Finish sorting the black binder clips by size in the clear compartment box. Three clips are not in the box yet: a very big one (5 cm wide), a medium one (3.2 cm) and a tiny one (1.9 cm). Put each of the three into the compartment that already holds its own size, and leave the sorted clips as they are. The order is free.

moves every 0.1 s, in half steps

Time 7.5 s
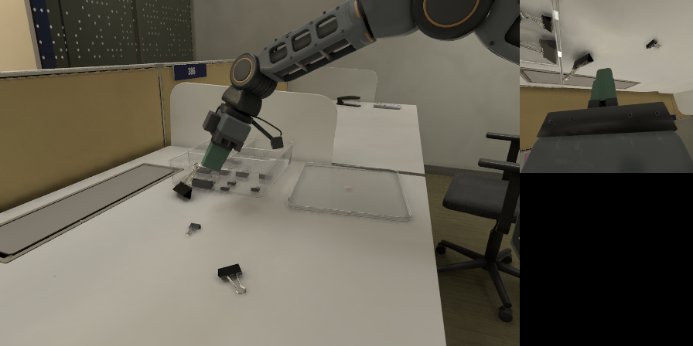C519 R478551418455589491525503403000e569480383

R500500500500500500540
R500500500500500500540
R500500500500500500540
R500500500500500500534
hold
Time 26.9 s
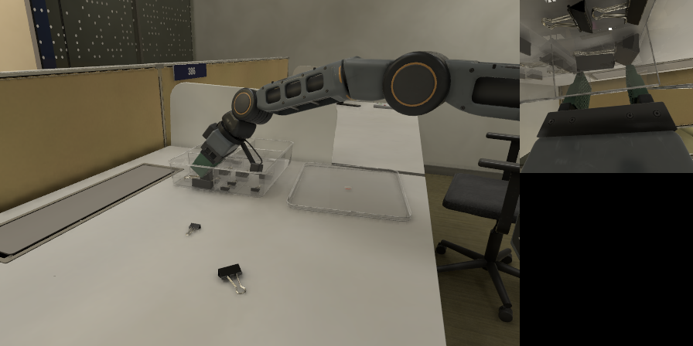C519 R469562452439577521468500405057e567508393

R499456498500500500496
R503428487498502499500
R508422469493506496500
R515442438487512489500
R522476410481518484500
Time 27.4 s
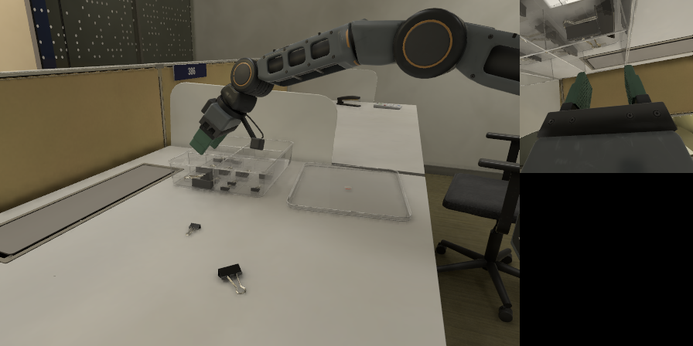C519 R471547445443580520463496407053e568491389

R525500396479522483500
R526512394481522482500
R526518394481522482500
R526520394481522482500
R527518398483524482500
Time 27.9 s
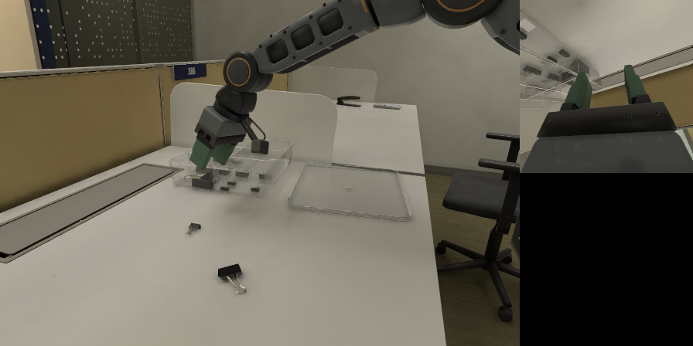C519 R477549417459590514444487418053e569475376

R527518398482524480500
R526518394484524479500
R526520394485524481500
R525518396487524481500
R527518396486524479500
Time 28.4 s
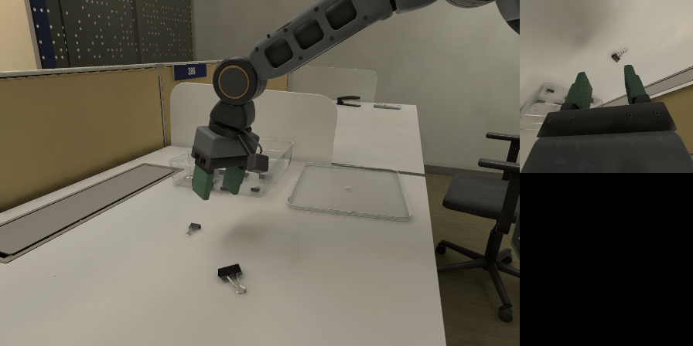C519 R484554389478597508425488435053e568470365

R527518396489526480500
R525516398489526480500
R524514403491524480500
R521514414492520484500
R516510436495514487500
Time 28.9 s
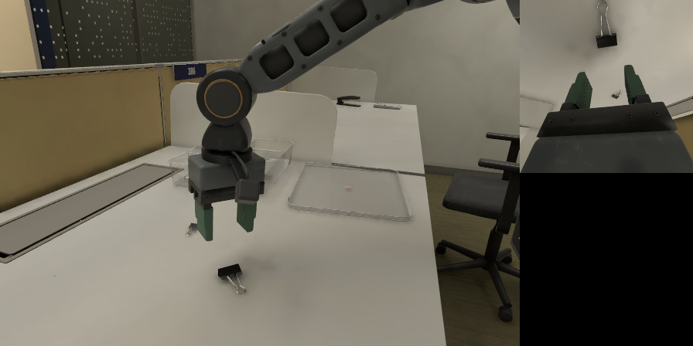C519 R490559363496600502411497454053e566470354

R512506458496510491500
R505504480
hold
hold
hold
R500516500
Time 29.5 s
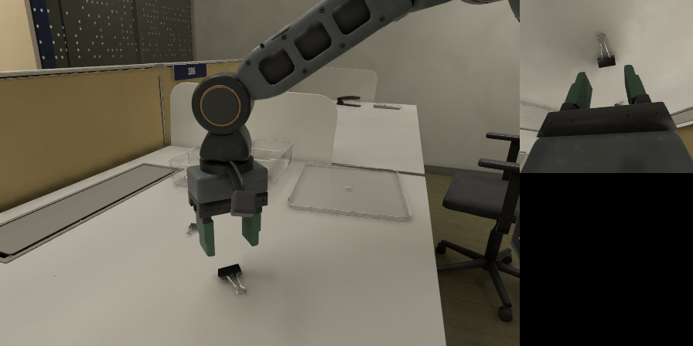C519 R492560357500600500409500458053e566471352

R499534498
R499546498
R499546498500500500460
R502536499500500500460
R500522500500500500460
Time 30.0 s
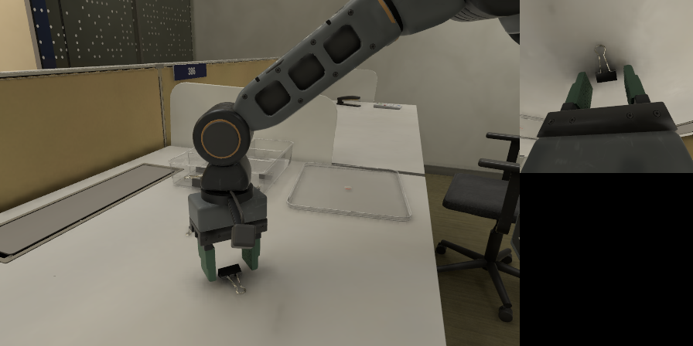C519 R492570356500600500409500458048e563476352

R501510502500500500460
R500504500500500500462
R500500500
hold
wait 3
R500478506
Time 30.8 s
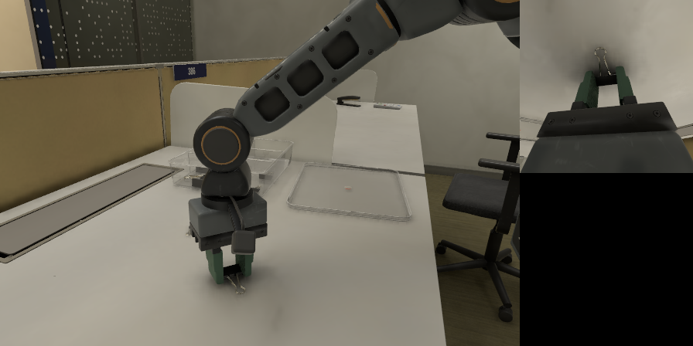C519 R492571356500600500409500458031e562476352

R501456520501502502500
R505446552503510503500
R508452587505518505500
R509462607505522505500
R511470613504522507500
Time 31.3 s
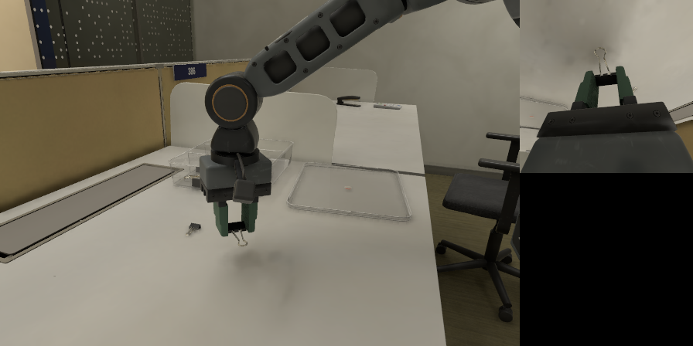C519 R493560373497600503405498468031e567470359

R511476613504522507500
R511476613506522507500
R511478613506522507500
R511478613504522507500
R511478615504522507500
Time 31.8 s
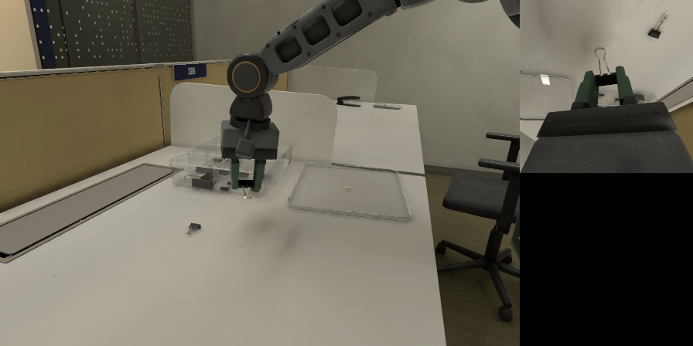C519 R497553403491599507401492488031e572468371

R509478613504522507500
R510480611504522509500
R511478615504522509500
R511478615503522510500
R509480613503522510500
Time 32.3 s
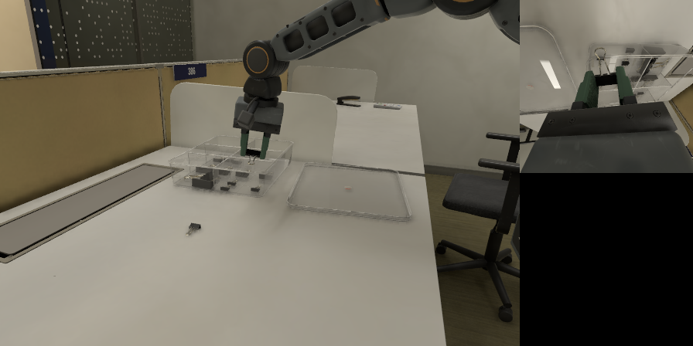C519 R500547434486598513401485508031e574473384

R511482613503522510500
R510488611503522510500
R509500607502520508500
R509514597502518508500
R506524569502514508500
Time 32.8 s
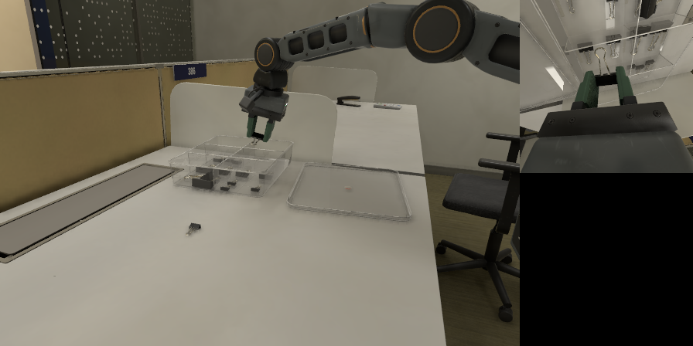C519 R503546462481597517406477526031e575490397

R504524540502510506500
R500516516
hold
hold
hold
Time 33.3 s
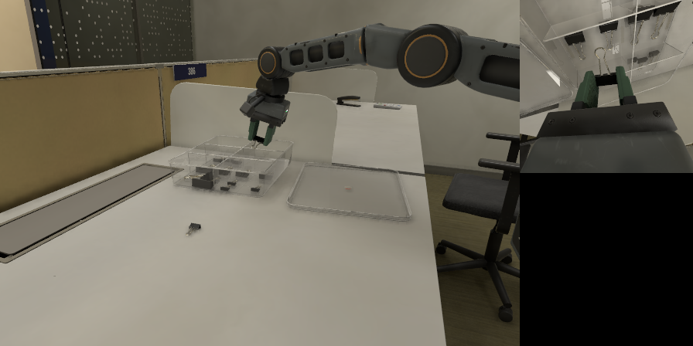C519 R503549468480596518408475530031e575498400

R500524500
R501552502
R501570502
R502566501
R502552499
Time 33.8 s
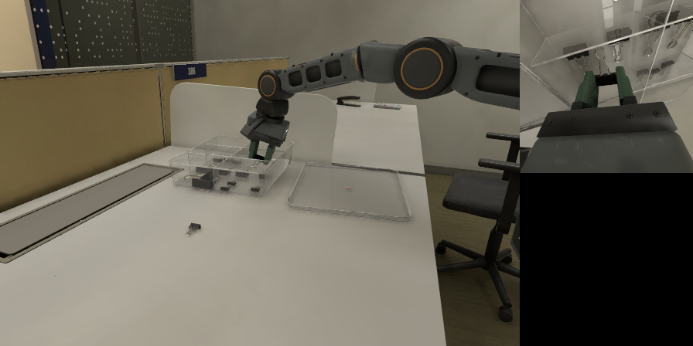C519 R504564468480596518408475530031e574503401

R500536500500500500513
R500516500
R500504500
hold
hold
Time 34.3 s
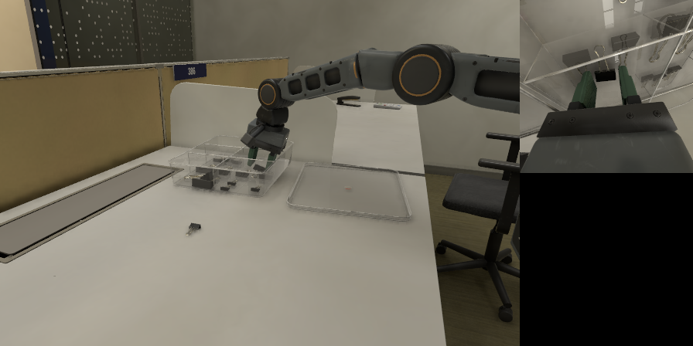C519 R504567468480596518408475530042e574505401

hold
hold
hold
R500480500
R499454498500500500497
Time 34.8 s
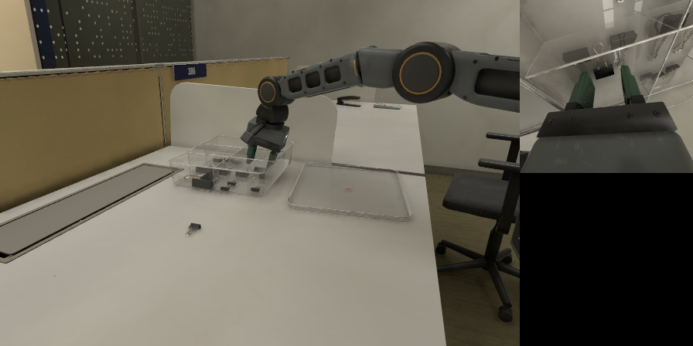C519 R504564468480596518408475530044e574504401

R497426495
R494414483
R482432453498500499500
R469462419495502495500
R462490400494502493500
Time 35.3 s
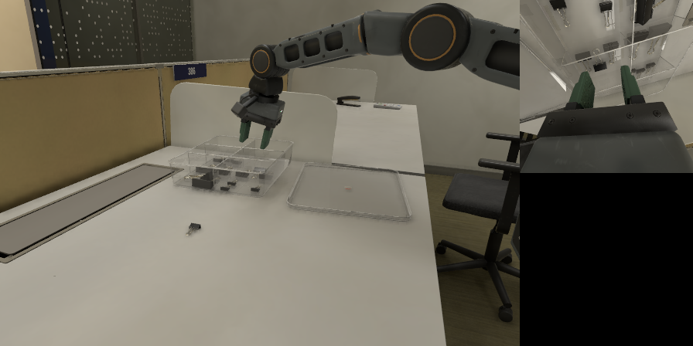C519 R500549459481597517408476531044e573491396

R461502397494500493500
R464506400492500494500
R461510399492500494500
R461510399492500494500
R463510398492500494500
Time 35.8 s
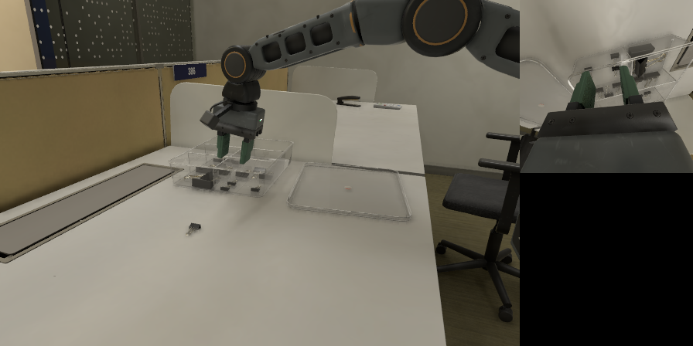C519 R488551429487599510407484532041e567486384

R464510400492502494500
R462510400494502493500
R462514400494500493500
R464518402493500496500
R467526412493500496500
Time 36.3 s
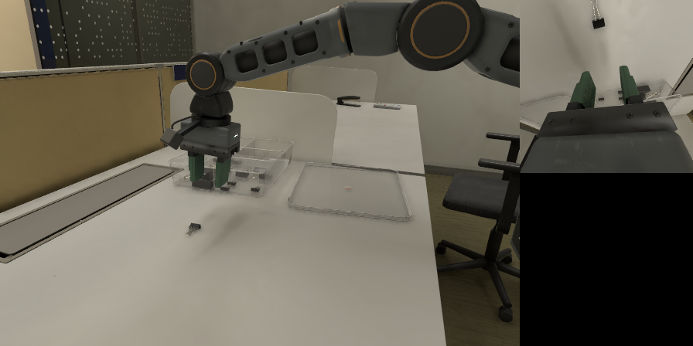C519 R478554402492600504406491534041e561490373

R472532423495500495500
R480534445495500497500
R488526470498500499500
R495516489498500499500
R499506496
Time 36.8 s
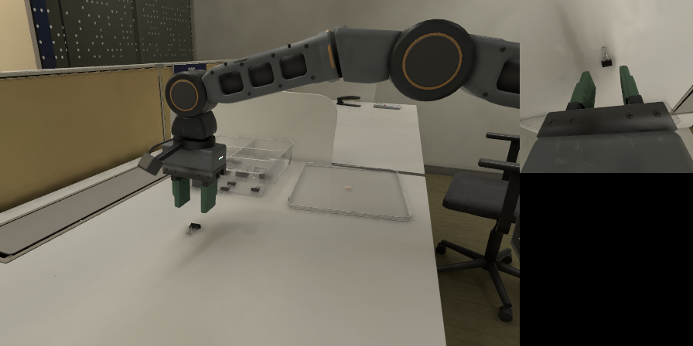C519 R474561392495600501406495534041e557499368

hold
hold
R498516501
R496532501
R496542501
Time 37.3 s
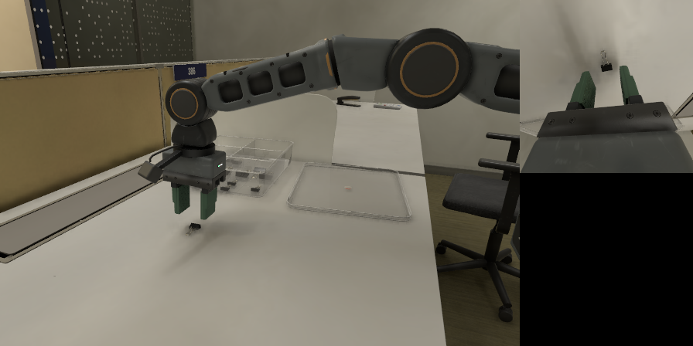C519 R473565392495600501406495534041e556501369

R498544501500500500460
R498534501
R498522501
R498510501
hold
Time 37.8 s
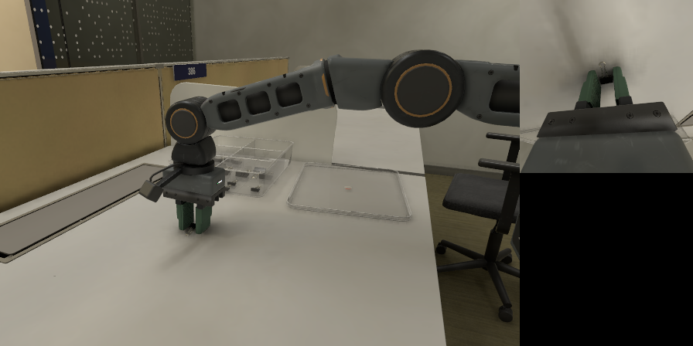C519 R473572392495600501406495534023e556507369

hold
hold
R501478502
R504454509
R515432533
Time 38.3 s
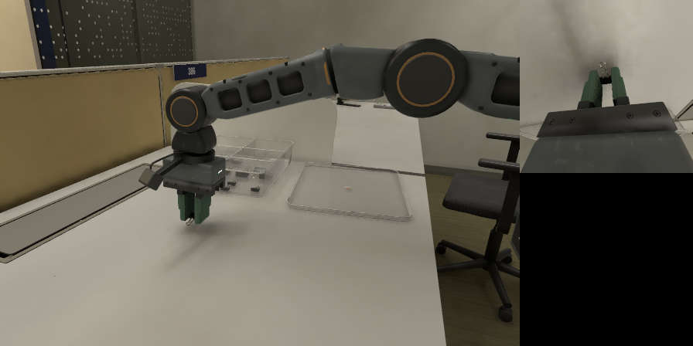C519 R474566394495600501406495534018e556504369

R528430559502498499500
R538444581
R543464592
R547480599502500499500
R547484601502500501500
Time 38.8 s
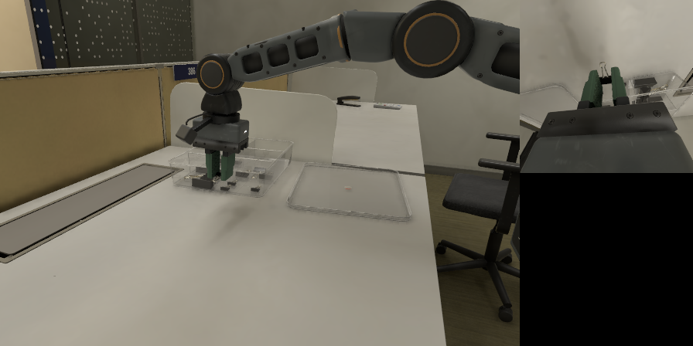C519 R485554417495600503406494533018e562492378

R547488601
R545488600
R544490596502498499500
R539490587
R531494564
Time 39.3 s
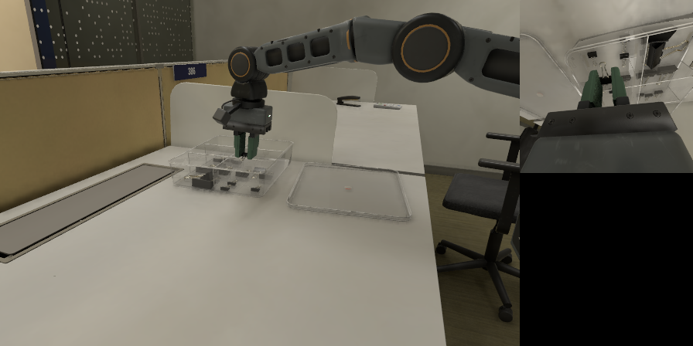C519 R496551441494600504406493532018e568495390

R519496541
R509498518
hold
hold
hold
R500528500
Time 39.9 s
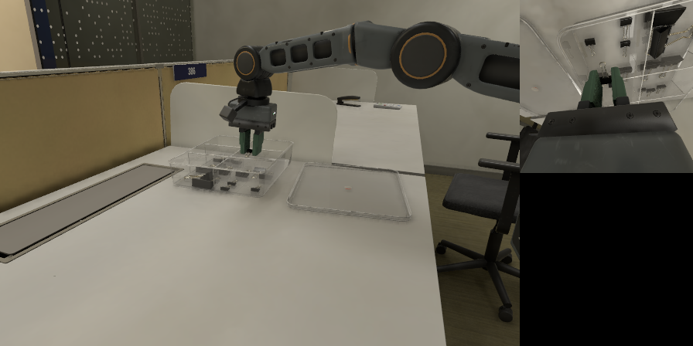C519 R498551445494600504406493532018e569498393

R502554501
R502574501
R501570502
R500556500
R500536500501500502513
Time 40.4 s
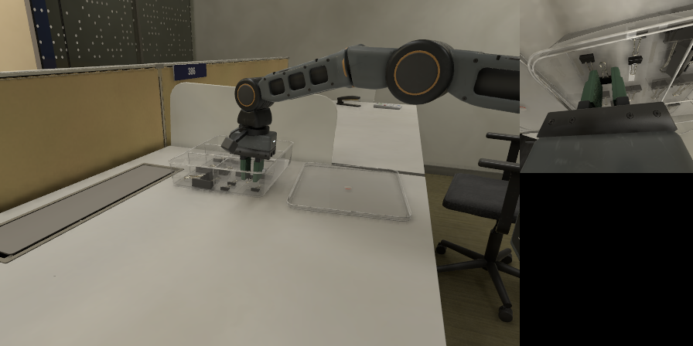C519 R498568445494600504406494532018e568504394

R500518500
hold
hold
hold
hold
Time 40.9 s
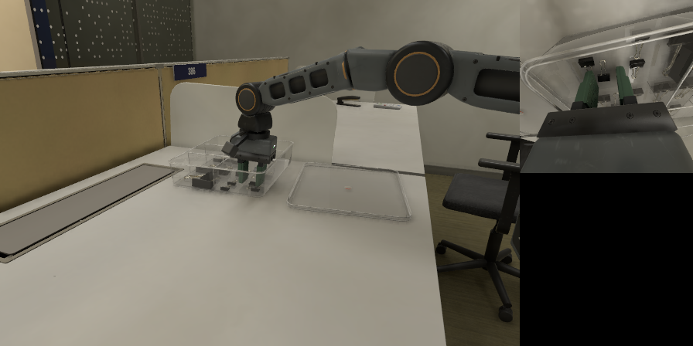C519 R498569445494600504406493532031e568504394

hold
hold
R500480500
R500456500
R500426500
R503410497500500500540
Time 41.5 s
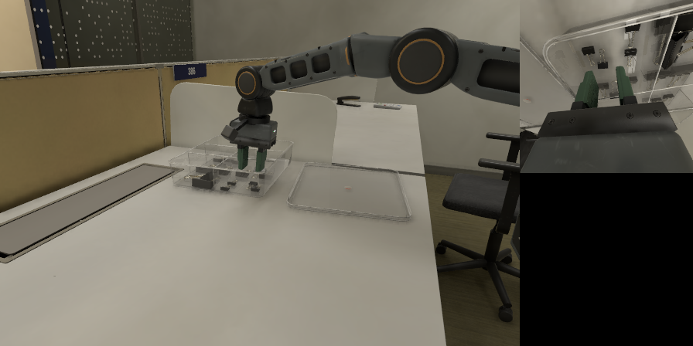C519 R498558445494600504406493532031e569500393

R515404488500500500540
R531410477499500498540
R543426468499500498540
R549442465500500500540
R542462470500500500540
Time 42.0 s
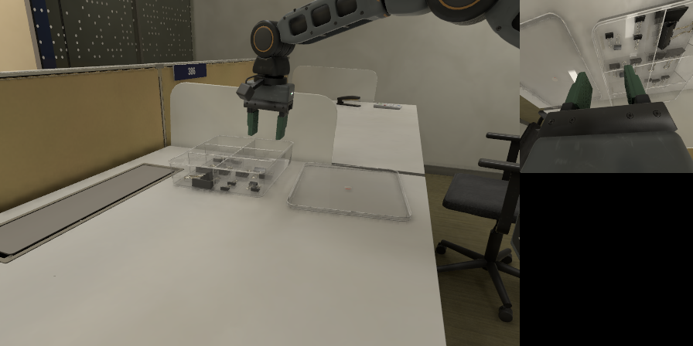C519 R508538438494600505406492532057e576474388

R528476480500500500540
R512490491499500498533
R503496497
hold
hold
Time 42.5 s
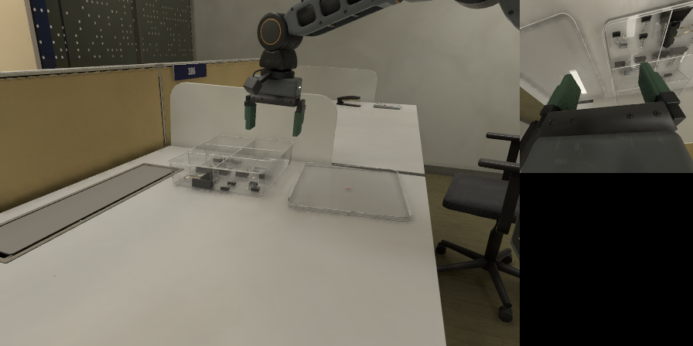C519 R510536436494600504406493532094e579468385

hold
hold
hold
hold
hold
